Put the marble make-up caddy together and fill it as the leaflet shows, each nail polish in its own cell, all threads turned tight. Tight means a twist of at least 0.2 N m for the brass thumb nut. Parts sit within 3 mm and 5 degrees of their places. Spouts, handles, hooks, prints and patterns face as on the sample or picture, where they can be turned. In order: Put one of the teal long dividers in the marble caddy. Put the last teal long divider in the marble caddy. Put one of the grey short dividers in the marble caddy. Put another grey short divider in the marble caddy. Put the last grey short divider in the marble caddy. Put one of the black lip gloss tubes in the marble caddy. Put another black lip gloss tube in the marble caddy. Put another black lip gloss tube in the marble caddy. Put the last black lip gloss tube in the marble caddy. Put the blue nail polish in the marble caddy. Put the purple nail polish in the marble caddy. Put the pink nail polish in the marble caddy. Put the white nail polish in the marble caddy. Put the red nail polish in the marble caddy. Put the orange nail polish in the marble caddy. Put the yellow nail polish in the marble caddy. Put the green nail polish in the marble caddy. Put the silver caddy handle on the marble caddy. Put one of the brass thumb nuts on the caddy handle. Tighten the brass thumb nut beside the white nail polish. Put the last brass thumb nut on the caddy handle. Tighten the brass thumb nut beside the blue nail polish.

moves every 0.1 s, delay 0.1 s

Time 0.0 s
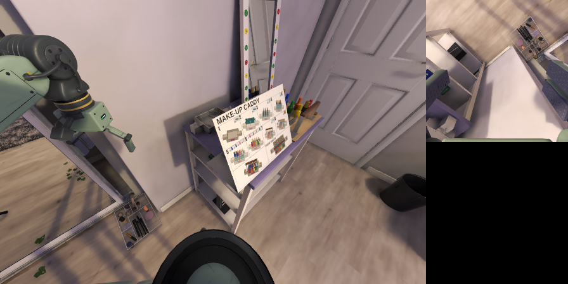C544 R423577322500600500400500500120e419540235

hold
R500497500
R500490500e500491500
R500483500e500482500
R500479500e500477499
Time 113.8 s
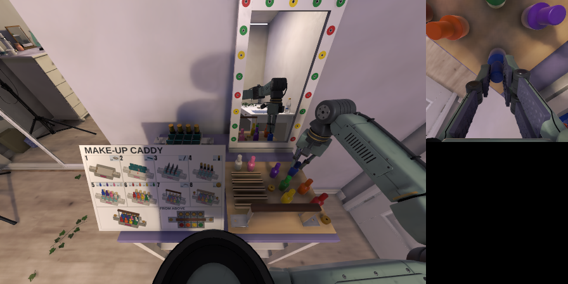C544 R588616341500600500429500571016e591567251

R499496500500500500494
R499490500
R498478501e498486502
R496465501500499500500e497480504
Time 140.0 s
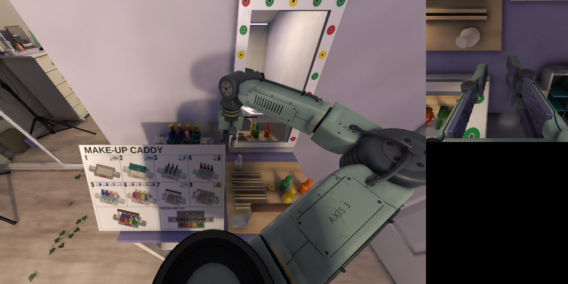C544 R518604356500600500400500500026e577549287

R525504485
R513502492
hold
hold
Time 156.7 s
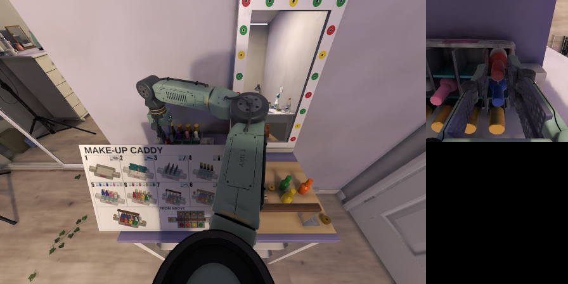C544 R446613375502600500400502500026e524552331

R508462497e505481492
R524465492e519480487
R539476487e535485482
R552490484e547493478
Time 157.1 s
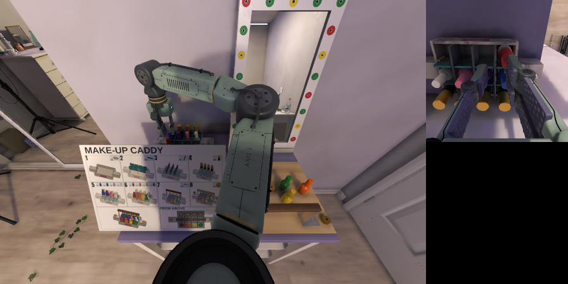C544 R452600373502600501400502500026e527546328

R555499483e549498475
R555503483e548501472
R556504482499500500500e547503470
R556504481e545504467
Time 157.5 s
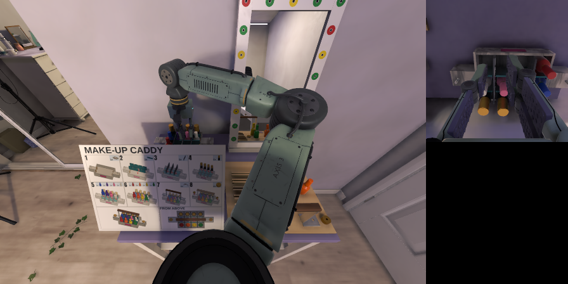C544 R474598366502600501400502500026e546544318

R555504481e543505465
R555504480e540505462
R555504480e538506460
R554504480499500500500e534508459
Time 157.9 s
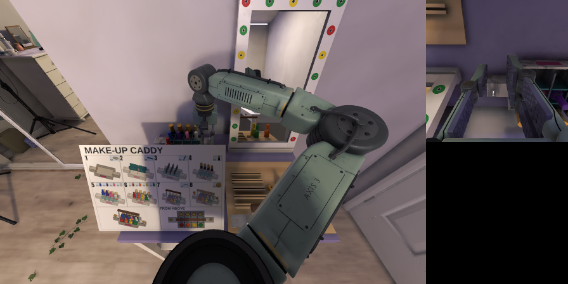C544 R496600358501600501400501500026e564546304

R555504479e532509457
R553504478e529511456
R553504478e526510454
R552503478e522510454
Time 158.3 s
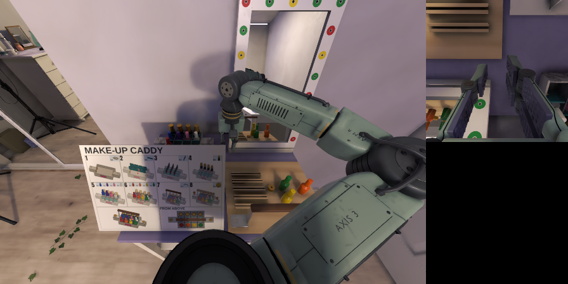C544 R518602350501600501400501500026e578550286

R553503478e519510453
R553503478e516511454
R553503478500500500500e512511456
R554503478e510511455
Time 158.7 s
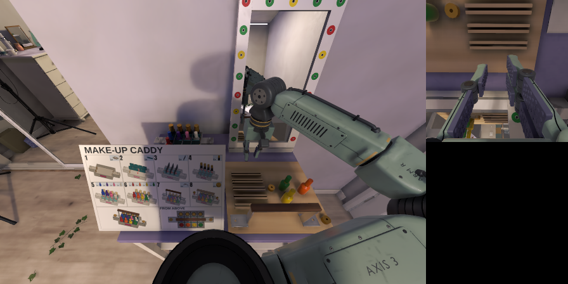C544 R540603341501600501400501499026e586555267

R552504478e507511458
R553504478e504510461
R554504477499500500500e500500460
R554503477e497493461
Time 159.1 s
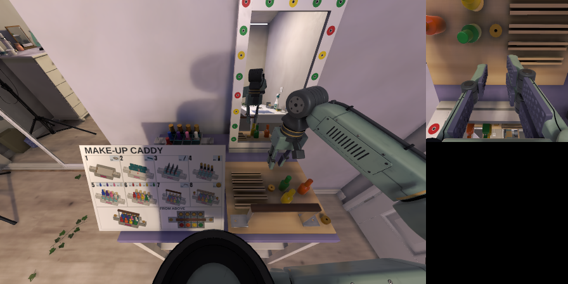C544 R562604332500600501400500499026e589560249

R551502479e496494467
R548503480e498504473
R544503482e498505479
R532502487
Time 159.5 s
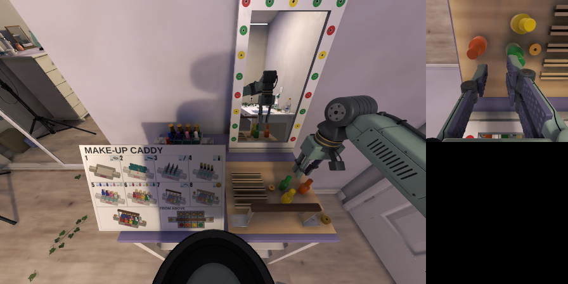C544 R582606323500600500400500499026e588559235

R520501492
R510501496
hold
hold
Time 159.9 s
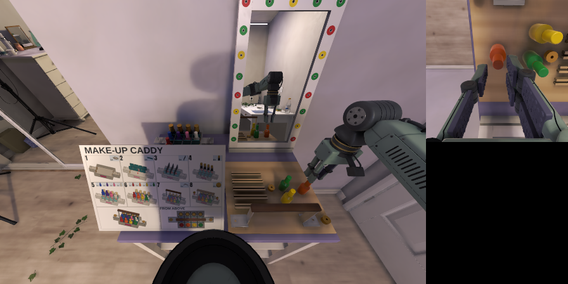C544 R590606320500600500400500499026e588560231

hold
hold
R499504500
R500510500
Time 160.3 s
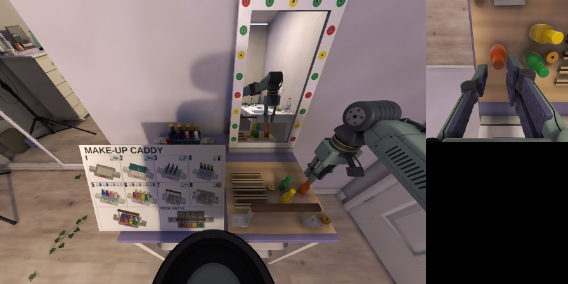C544 R590606320500600500400500499026e588560231

R500517500
R500521501
R500519501
R500513500
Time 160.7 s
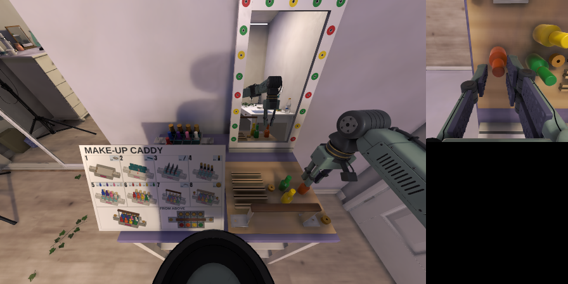C544 R590613320500600500400500499026e589564231

R500507500
Re499499498
hold
hold
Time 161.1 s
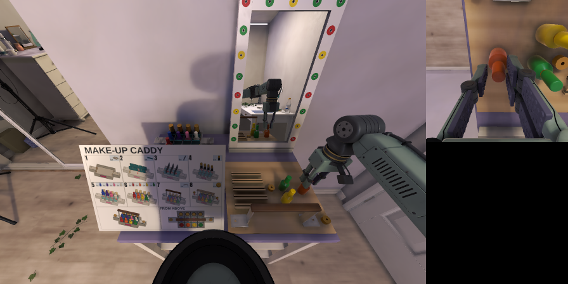C544 R590616321500600500400500499026e589566231

R500500500501500500485
hold
hold
hold
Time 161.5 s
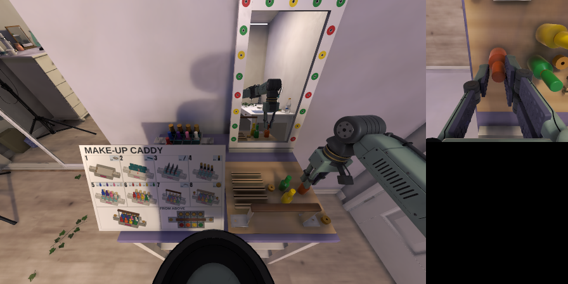C544 R590616320500600501400500499018e589566230

hold
hold
R500499500500500500494
R500494500
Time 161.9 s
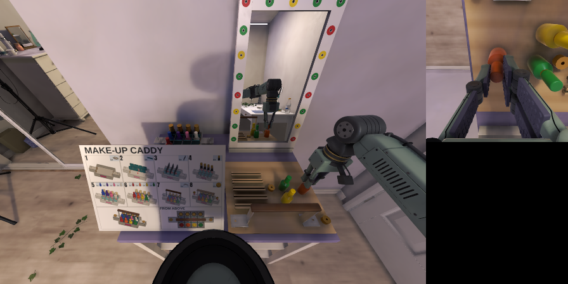C544 R590616320500600501400500499016e589566230

R500486500
R499473500e498484504
R497462501499500500500e497477505
R489453504e496473509
